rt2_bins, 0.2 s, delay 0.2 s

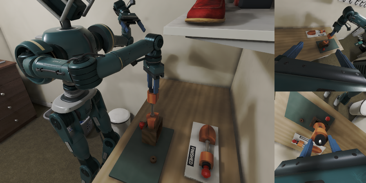R 472 10 315, 1 0 -100, -73 68 0, 51. L 257 285 509, 72 -41 -56, -44 -89 10, 110. Base. Camera 698 -606 686, -38 77 -51, 90 43 -3

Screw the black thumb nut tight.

0 128 128 127 128 128 118 177 128 128 128 128 128 128 0 128 128 128
